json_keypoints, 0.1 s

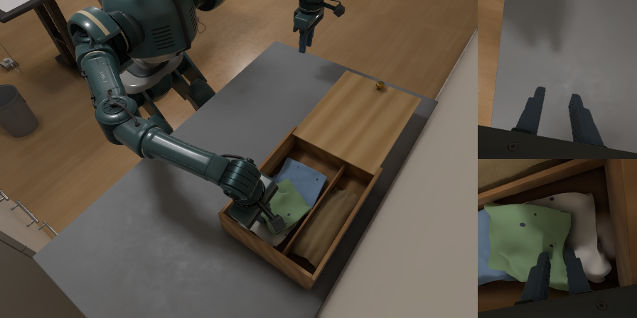R 641 -282 50, 7 24 -97, -1 -97 -24, 20. L 420 266 114, -1 0 -100, 6 -100 0, 32. Base. Camera 841 -560 739, -40 43 -80, 79 62 -6
{"right": {"points": [633.1, -311.1, 166.6, 641.4, -262.6, 55.3, 641.0, -301.1, 45.6]}, "left": {"points": [421.3, 265.9, 233.9, 421.9, 240.1, 113.9, 418.8, 291.7, 113.9]}, "base": [0.0, 0.0, 0.000]}

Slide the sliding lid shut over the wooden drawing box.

{"right": {"points": [633.1, -311.0, 167.2, 641.4, -262.6, 56.0, 641.0, -301.0, 46.3]}, "base": [0.0, 0.1, 0.000]}
